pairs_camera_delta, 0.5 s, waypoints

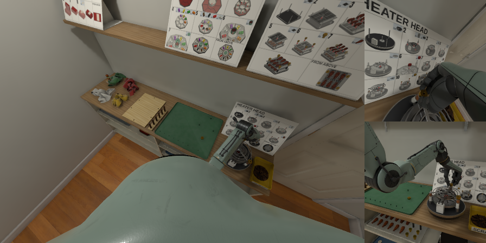R 454 122 878, 0 55 83, 98 -17 12, 16, tips 19 37 148, 31 72 150, 8 73 149, -14 51 68. Base. Camera 1807, 0 -56 -83

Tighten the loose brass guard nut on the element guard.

position x=+0 y=+0 z=+0 rotation rx=-0.7 ry=+23.8 rz=+35.2 grip=-15 thumb thumb_x=+2 thumb_y=+13 thumb_z=-3 index index_x=-2 index_y=-7 index_z=-2 middle middle_x=+0 middle_y=-6 middle_z=-2 ring ring_x=+0 ring_y=+0 ring_z=+0 | base forward=+0 left=+0 turn_left=+0.0
